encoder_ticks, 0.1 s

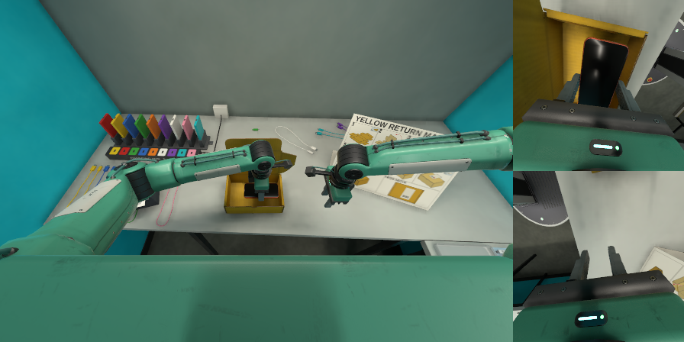R joints 95 54 -123 129 73 -66 -13, 411 -244 153, -1 0 -100, 100 0 -1, 35. L joints 55 17 -80 100 57 -94 -10, 478 -18 95, -1 -1 -100, -100 -2 1, 65. Torso joints 772. Base. Head 0 55. Camera 128 -2 732, 57 0 -82, 0 -100 0
3126,2667,644,3513,2877,1303,1903,35,2673,2236,1133,3182,2700,984,1935,65,772,0,0,2048,2049,2675

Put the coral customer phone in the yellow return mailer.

3126,2667,644,3513,2877,1303,1903,35,2652,2233,1113,3153,2669,1015,1923,50,772,0,0,2048,2049,2675
